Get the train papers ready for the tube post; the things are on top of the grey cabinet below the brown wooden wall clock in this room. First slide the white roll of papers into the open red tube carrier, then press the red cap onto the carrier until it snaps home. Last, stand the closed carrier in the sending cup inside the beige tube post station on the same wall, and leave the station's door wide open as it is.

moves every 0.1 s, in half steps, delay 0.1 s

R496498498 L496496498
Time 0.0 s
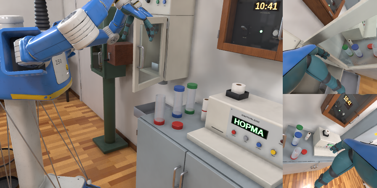C520 R497533509500600500600500492096t515488623i521606624m504606625e452519437 L509536608500600500400500509096t515512623i521394624m504394625e450548654

B501498504
B503494513
B507488527
L500498496 B510482540
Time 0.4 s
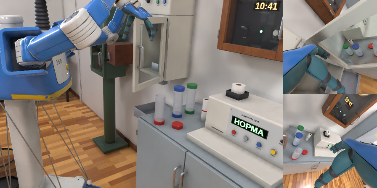C520 R498533511500600500600500494096t515488623i521606624m504606625e454519437 L508536610500600500400500506096t515512623i521394624m504394625e448548654

B514477551
R500498493 B517473562
B519471569
B520468575
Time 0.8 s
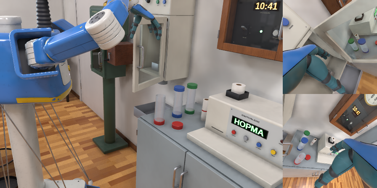C520 R507533520500600500599500510096t515488623i521606624m504606625e472519440 L500536620500600500401500490096t515512623i521394624m504394625e436548654

B520467576
B521467578
B520469574
B518471568
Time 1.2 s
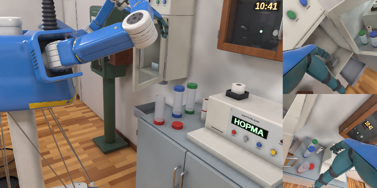C520 R515533536500600500595500532096t515488623i521606624m504606625e499519451 L487536632500600500405500468096t515512623i521394624m504394625e416548652

B516474561
B514478551
B510483538
B506489525
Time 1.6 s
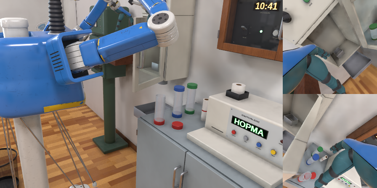C520 R520533549500600500588500547096t515488623i521606624m504606625e519519464 L476536639500600500412500453096t515512623i521394624m504394625e401548646

hold
hold
hold
hold
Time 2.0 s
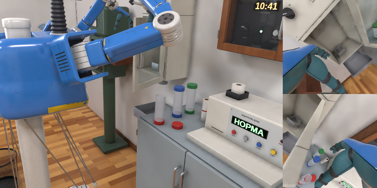C520 R520533552500600500586500550096t515488623i521606624m504606625e524519468 L474536640500600500413500450096t515512623i521394624m504394625e398548644

hold
hold
hold
hold
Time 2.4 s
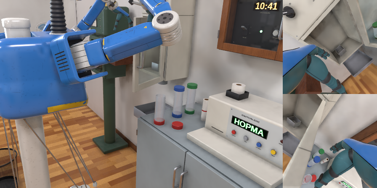C520 R520533552500600500587500550096t515488623i521606624m504606625e524519468 L473536640500600500413500450096t515512623i521394624m504394625e398548644

hold
hold
hold
R520508495t500510501i500490501m500489500e500500484
R543518493500498500500t500512501i500488501m500488500e499500470
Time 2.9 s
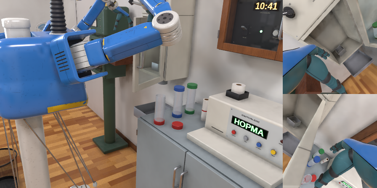C520 R520533552500600500586500550096t515488623i521605624m504606625e524519468 L473536640500600500413500450096t515512623i521394624m504394625e398548644

R567532491500496500500t500514501i500487500m500488500e504516463
R584542490500494500500t500512500i500489500m500488500
R593550489500494500500t500512500i500488500m500488500
R594554491502494499500t500505500i500495500m500494500
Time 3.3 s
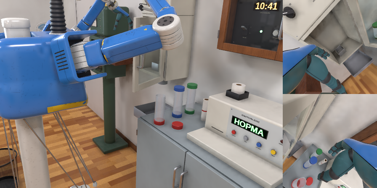C520 R535540551500600499585501553068t515506625i521587625m504589625e524522462 L473536640500600500413500450096t515512623i521394624m504394625e398548644

R590560495502494499500t500504500i500496500m500495500
R587564497502494499500m500499500
R583564499t500510499i500493499m500497499
R583568499502496499500t500502500i500498500m500499500
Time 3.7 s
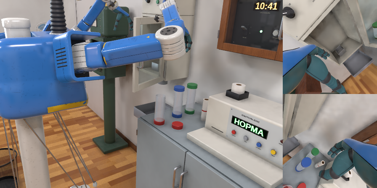C520 R554553551500600500583501556056t515511624i521582625m504583625e526530458 L473536640500600500413500450096t515512623i521394624m504394625e398548644

R580568501502494499500t500509500i500494500m500495500
R580572501t500497500i500503500m500499500
R580572501500496500500i500503500
R578572503499496498500m500502500
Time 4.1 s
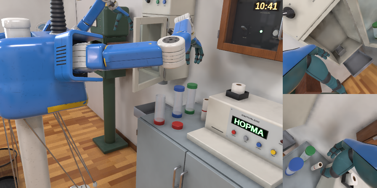C520 R571568552499600500581501559048t515516624i521579625m504580625e528538458 L474536640500600500413500450096t515512623i521394624m504394625e398548644

R574574503501494497500
R571578502
R564582502502496499500
R552586502502494499500
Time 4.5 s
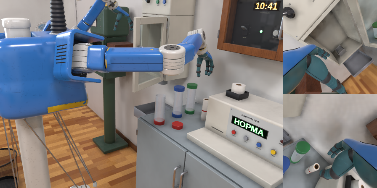C520 R587585553500600500579500562054t515513624i521581625m504581625e529546463 L474536640500600500413500450096t515512623i521394624m504394625e398548644

R536580502502494499500
R521572499502496499500
R509554499
R502536499500498500500
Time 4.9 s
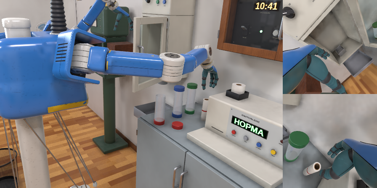C520 R594601553500600500576500564054t515513624i521581625m504581625e529554467 L474536640500600500413500450096t515512623i521394624m504394625e398548644

R499516498
R498504497
hold
hold
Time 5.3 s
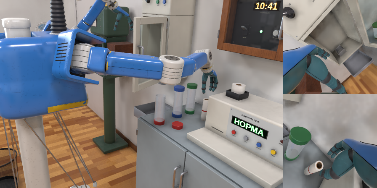C520 R594605553499600500576501565054t515513624i521581625m504581625e529557468 L474536640500600500413500450096t515512623i521394624m504394625e398548644

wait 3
R496494498
hold
R498494497
hold
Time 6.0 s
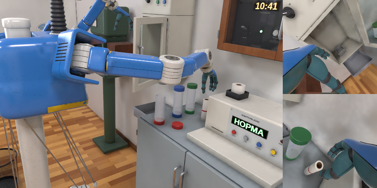C520 R594605553500600500576500565054t515513624i521581625m504581625e529556468 L473536640500600500413500450096t515512623i521394624m504394625e398548644

hold
hold
R497522499499498498500
R498546501
R498562501
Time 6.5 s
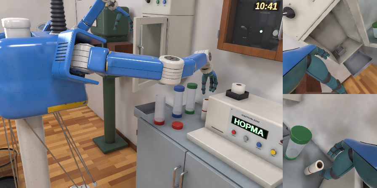C520 R594608553500600499576500566054t515513624i521581625m504581625e528557468 L473536640500600500413500450096t515512623i521394624m504394625e398548644

R499558503502500499500
R497552499
R499538498
R498520497
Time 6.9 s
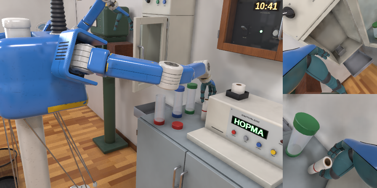C520 R594619553500600500576500566054t515513624i521581625m504581625e528563469 L474536640500600500413500450096t515512623i521394624m504394625e398548644

hold
R498498497
Rt500507500i500494500m500494500
Rt500513500i500488500m500488500
Rt500512500i500488500m500488500
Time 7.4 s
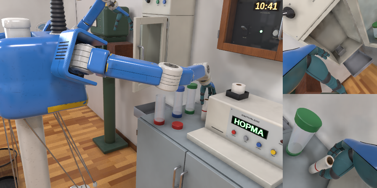C520 R594621553501600500575500566051t515514624i521580625m504580625e527564469 L473536640500600500413500450096t515512623i521394624m504394625e398548644

Rt500511500i500489500m500489500
Rt500501500i500498500m500499500
Rt501507498i500496498m500500499
R499498498t501515496i499492497m500498498
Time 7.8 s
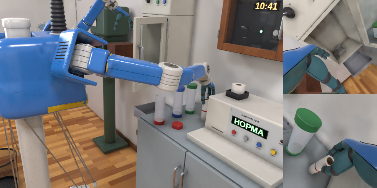C520 R594621553501600500576500566031t515523625i521569626m504569626e527564469 L473536640500600500413500450096t515512623i521394624m504394625e398548644

Rt501517495i499490497m500496498
R497492499t501517496i499488498m500494499
R497472499i500488497
R494448497500498500500
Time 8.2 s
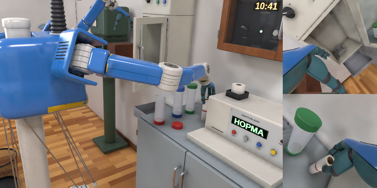C520 R594621554500600500575500566028t515526624i521569625m504569625e527564469 L474536640500600500413500450096t515512623i521394624m504394625e398548644

R483422494500494500500
R465404493500488500500
R443406487500488500500
R424412482500488500500
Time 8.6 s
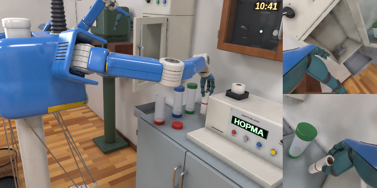C520 R591608553501600500573500569028t515525624i522568625m504568625e528557465 L474536640500600500413500450096t515512623i521394624m504394625e398548644

R413426479500490500500
R407428481501490502500
R405434482499492503500
R403436481499492503500
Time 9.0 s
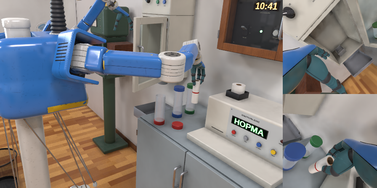C520 R574592549501600500567499574028t515525624i522568625m504568625e527550453 L473536640500600500413500450096t515512623i521394624m504394625e398548644

R400442480498490501500
R396446478500490500500
R393458477501490502500
R391472476499490503500
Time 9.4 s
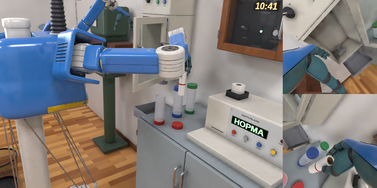C520 R554580546502600500563499578028t515525624i522568625m504568625e525543444 L474536640500600500413500450096t515512623i521394624m504394625e398548644

R402486479499490503500
R415496483499492503500
R436502487499494503500
R457502490
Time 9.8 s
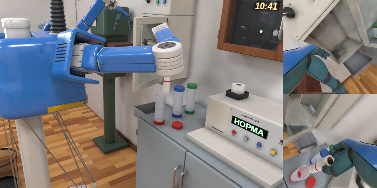C520 R534577541501600500557499582028t515525624i522568625m504568625e522540438 L473536640500600500413500450096t515512623i521394624m504394625e398548644

R478500494500498500500
R491500496
R496498498
hold
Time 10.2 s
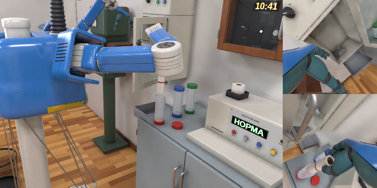C520 R529577540501600500556500583028t515525624i522568625m504568625e522540437 L474536640500600500413500450096t515512623i521394624m504394625e398548644

hold
R500510500
R503522501497500499500
R503532501
R500532500
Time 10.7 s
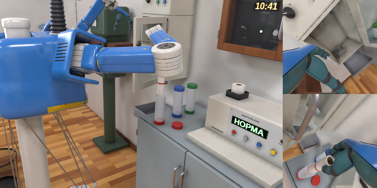C520 R529580540501600499556500583028t515525624i522568625m504568625e522541437 L473536640500600500413500450096t515512623i521394624m504394625e398548644

R497534499
R498536497
R498550497
R499564498
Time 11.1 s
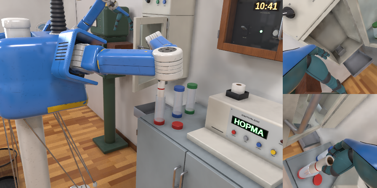C520 R529587541501600499556501583028t515525624i522568625m504568625e522544437 L474536640500600500413500450096t515512623i521394624m504394625e398548644

R499568498
R499562498t503517496m501494498
R497548499
R498534497
